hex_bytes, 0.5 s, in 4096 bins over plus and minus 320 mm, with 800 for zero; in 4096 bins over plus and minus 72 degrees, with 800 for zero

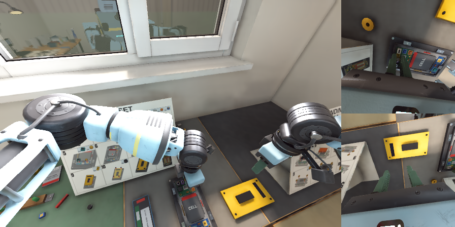R 307 400 188, 0 100 0, -93 0 -38, 47. L 61 486 182, 1 100 0, 30 0 -96, 11. Base. Head -3 41. Camera 535, 0 66 75, 100 0 0

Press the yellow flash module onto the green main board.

80080080080080080091E80A7FA838800800800FFD800800800800800
